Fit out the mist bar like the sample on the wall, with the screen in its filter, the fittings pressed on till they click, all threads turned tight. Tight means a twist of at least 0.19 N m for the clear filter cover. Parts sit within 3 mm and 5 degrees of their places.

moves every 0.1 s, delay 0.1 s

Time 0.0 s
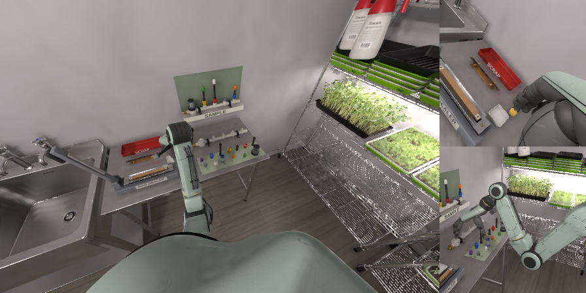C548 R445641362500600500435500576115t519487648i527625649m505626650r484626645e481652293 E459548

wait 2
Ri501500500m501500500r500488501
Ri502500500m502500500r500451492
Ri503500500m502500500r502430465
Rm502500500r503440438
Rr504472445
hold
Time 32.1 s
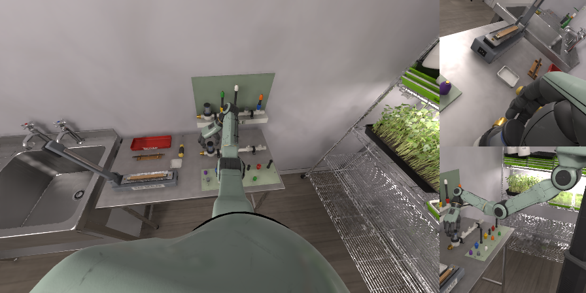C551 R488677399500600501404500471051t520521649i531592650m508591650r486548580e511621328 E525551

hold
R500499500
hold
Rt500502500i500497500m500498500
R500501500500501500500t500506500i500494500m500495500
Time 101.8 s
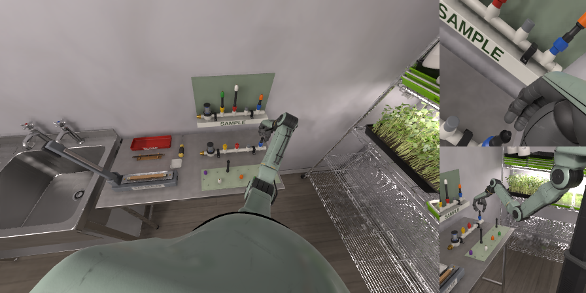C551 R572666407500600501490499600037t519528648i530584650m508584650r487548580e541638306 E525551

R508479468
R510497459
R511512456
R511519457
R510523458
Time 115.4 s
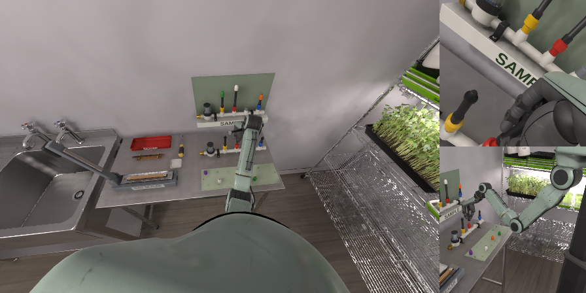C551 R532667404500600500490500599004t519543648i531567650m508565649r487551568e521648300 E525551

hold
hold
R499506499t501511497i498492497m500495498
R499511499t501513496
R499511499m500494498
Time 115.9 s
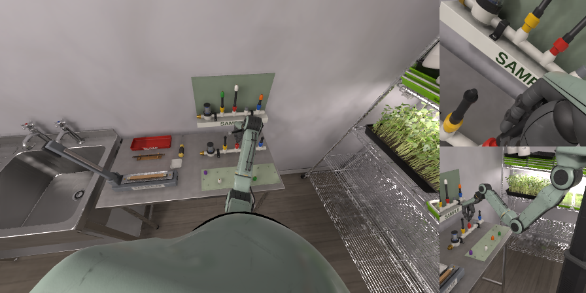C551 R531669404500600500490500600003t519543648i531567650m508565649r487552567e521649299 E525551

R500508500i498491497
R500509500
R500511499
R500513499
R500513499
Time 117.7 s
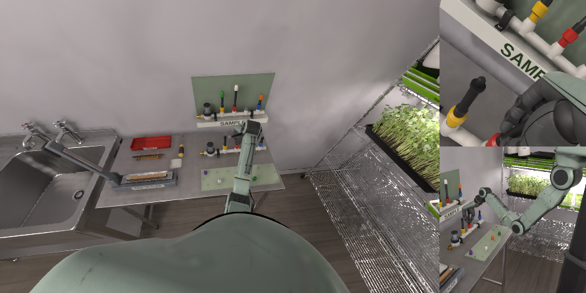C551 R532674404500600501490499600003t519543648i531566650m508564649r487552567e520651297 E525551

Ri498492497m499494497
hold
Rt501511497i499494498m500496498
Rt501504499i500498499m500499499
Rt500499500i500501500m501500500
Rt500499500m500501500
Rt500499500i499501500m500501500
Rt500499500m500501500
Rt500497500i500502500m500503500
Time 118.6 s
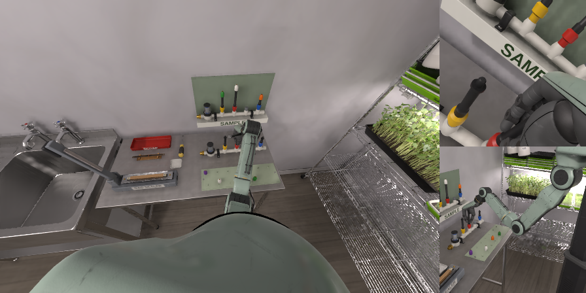C551 R532674404500600500490500600007t519541648i531569650m508566649r487552567e520651297 E525551

Rt500493500i500508499m500510500r500498503
Rt500491500i500513499m500516500r500497507
Rt501489500i500513499m500516500r500497508
Ri500508500m500509500r500498507
Rt500497500m500502500r500499505
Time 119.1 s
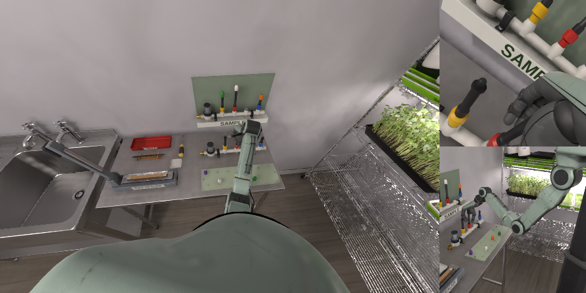C551 R531674404500600500490500600035t520529648i531583649m508584649r487548576e520650297 E525551

R500498500r500500504
R500484500500498500500
R500467500500496500500
R501456500500495500500
R500451499499495500500
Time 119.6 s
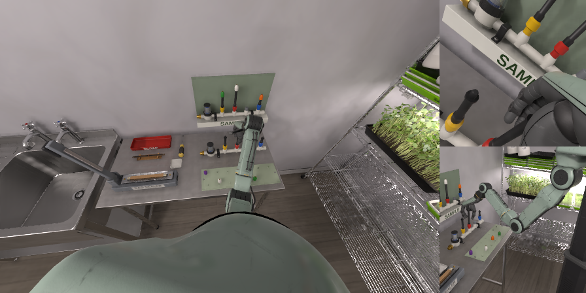C551 R532665404500600501486499599035t519529648i531583650m508583649r487548580e521649300 E525551

R501449497499495500500
R504454492500495500500
R511472478500495500500
R517493465499495500500
R518512459499495501500
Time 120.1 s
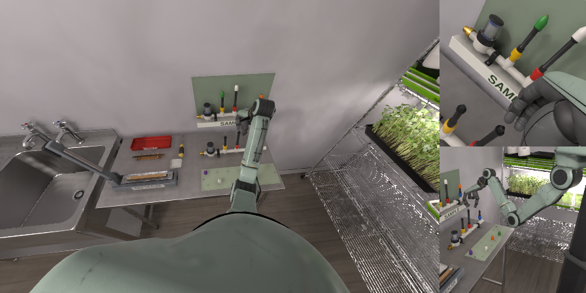C551 R536644394501600501476500597035t519529648i531583650m508583649r487548580e528644305 E525551

R515523458499495501500
R510528458499495500500
R505529458499495500500
R499529458499496500500
R495529458499496500500
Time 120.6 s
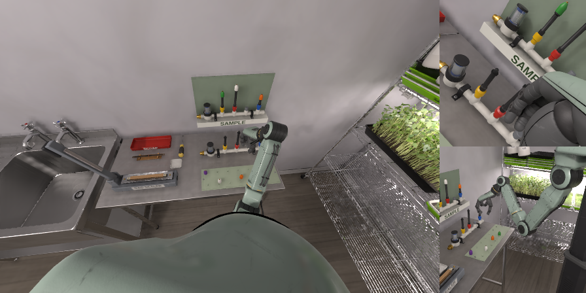C551 R540658371500600501468499595035t519529648i531583650m508583649r487548580e527656285 E525551

R493531461499495500500
R492536466499495500500
R493542475499495500500
R495545483500495500500
R498540491500495500500
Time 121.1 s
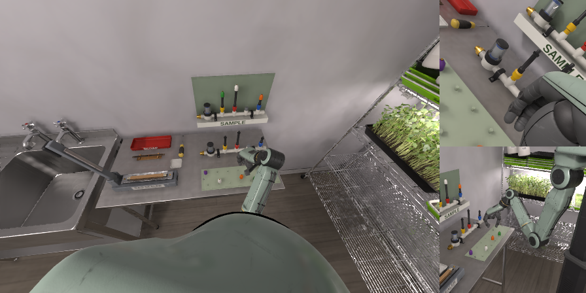C551 R536678355501600501459500591035t519529648i531583650m508583649r487548580e518664264 E525551

R500532497499496500500
R500518500
R500506500500499500500
hold
hold
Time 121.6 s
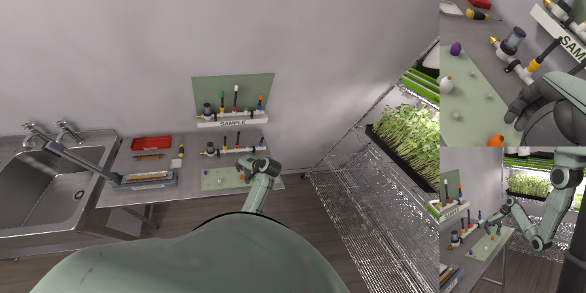C551 R536687354500600500455500589035t519529648i531583650m508583649r487548580e516665261 E525551

R499510500t500501500
R498520501t500505500i500496500m500496500
R498522501t500508500i500493500m500493500
R500517501t500511500i500490500m500490500
R500510500t500510500i500489500m500489500
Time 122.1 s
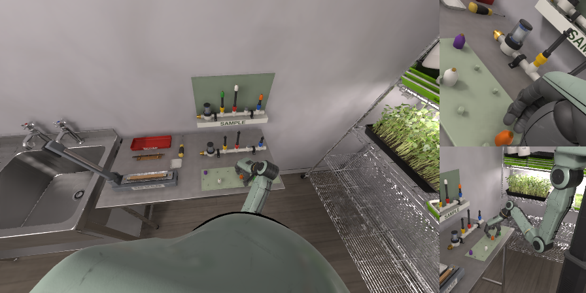C551 R536695355500600500455500589025t519535649i531579650m508578649r487548580e515665259 E525551

Rt500501500i500499500m500500501
Rt501505498i499499499m500500499r500500498
Rt502510496i499498498m500498498r500500496
Rt502511497i499495499
Ri499494499m500495499r500500496
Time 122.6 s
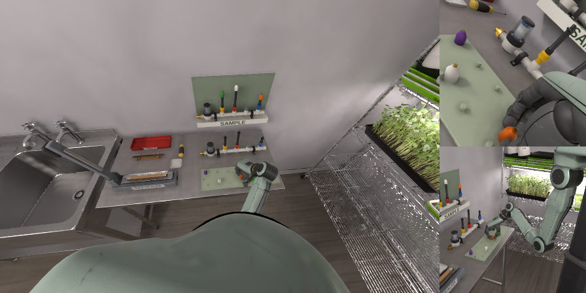C551 R536696355500600500455500589014t520541647i530575649m508574649r487549577e515665258 E525551

R501497501t501508498i499493498r500500497
R505485507t501509498r500500497
R511472516i499493498m500495498r500501497
R518468528t501510497r500501497
R524472537
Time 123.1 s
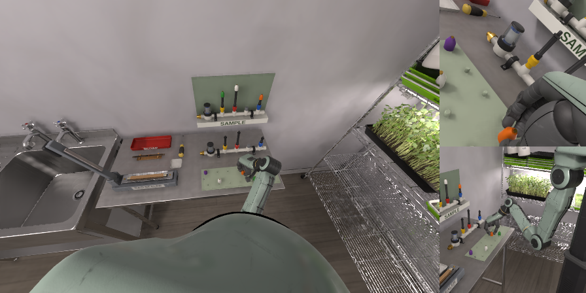C551 R540687362500600500455500589014t520541648i530574650m508572649r487549571e520663268 E525551

R527473541r500501497
R527473541
R527472540
R527472540r500501498
R527473540
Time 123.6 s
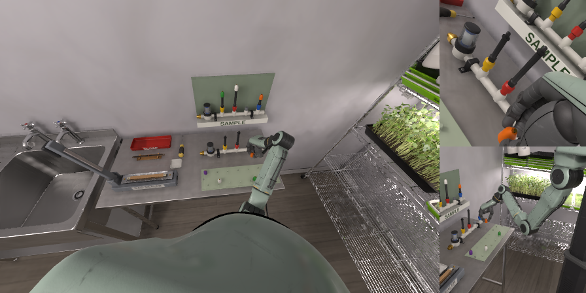C551 R555672384500600499455501589014t520541648i530574650m508572649r487551568e535650292 E525551

R527473541
R527473541
R526474539
R522485532
R516497523
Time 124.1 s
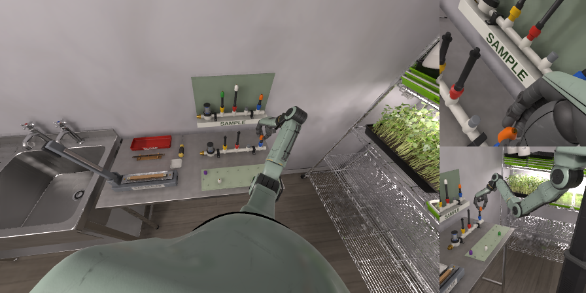C551 R569659405500600499455501589014t520541648i530574650m508572649r487551567e547631311 E525551

R508502512
hold
hold
hold
R499506500t501514496i499492498m499494498r500500501
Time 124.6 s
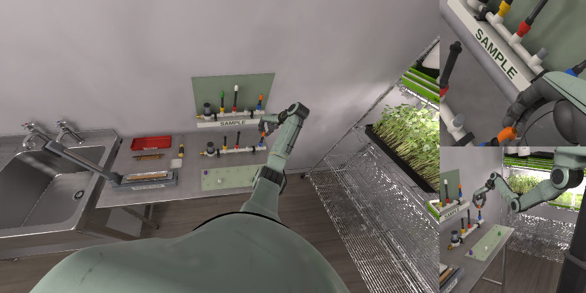C551 R571659408500600500455500589014t520541648i530574650m508572649r487551567e548628313 E525551

R499511500t502526490i498486495m499488495r500500502
R499511499t504535484i497481493m499484492
R500509499t504535484m499484492r499500500
R501510499t504535484i497480492m499483492
R502511499
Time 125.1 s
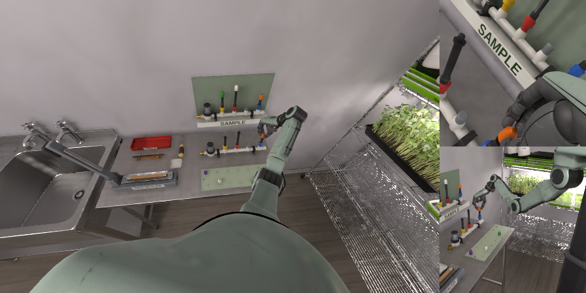C551 R571664408500600500455500589011t519543647i530574650m508572649r486551568e547630312 E525551

R501513499
R500516499
R500518500
R500518500t505535484i497481493
R500517500
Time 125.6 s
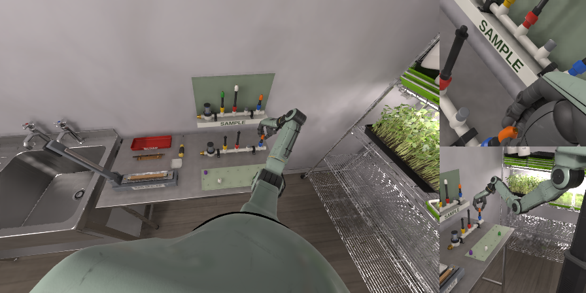C551 R572667409501600501455499589011t519542647i531573649m508571649r486551568e547630312 E525551

hold
hold
R499510500
R499504500
R499501500
R499498500
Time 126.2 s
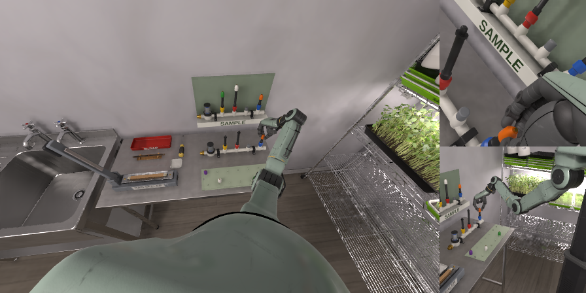C551 R572667408500600501455500589010t520543647i532573649m508571649r486551568e547630311 E525551

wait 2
R500498500
hold
Rt503527489i496486495m499487494
Rt501510497i499495498m500495498
Rt500499500i501500500m500501500
Ri501500500
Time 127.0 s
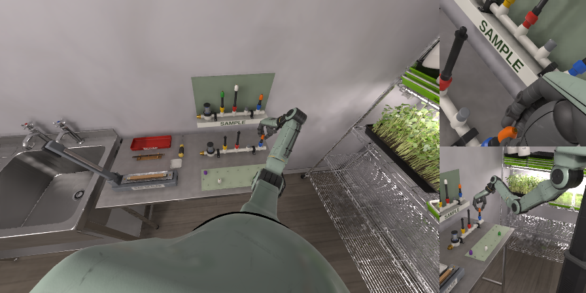C551 R572666407500600500455500589012t520542648i532574650m508572649r486551568e547630311 E525551

Ri500501500
Rt500500499m500501500
Rt500498500i499503500m500503500
Rt500492500i499507500m500507500r500499503
Rt500489501i498510500m500511500r501499506
Rt500491501i499506500m500507500r501499506
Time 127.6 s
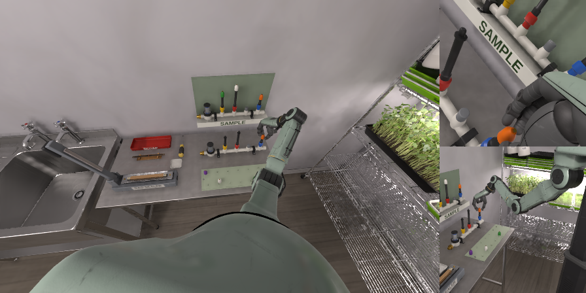C551 R572666408500600500455500589024t519536648i532580650m508578650r486550570e547630311 E525551

Ri499502500m500503500r500499507
Rt500499500r500499506
R499497499
R499482496r500499502
R497468490
